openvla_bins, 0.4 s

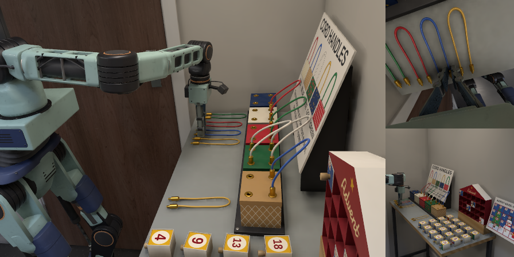R 31 7 1221, 4 88 47, -20 47 -86, 10. Base. Camera 584, -11 -89 -45

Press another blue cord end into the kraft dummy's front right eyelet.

127 107 106 120 136 115 1 128 128 128
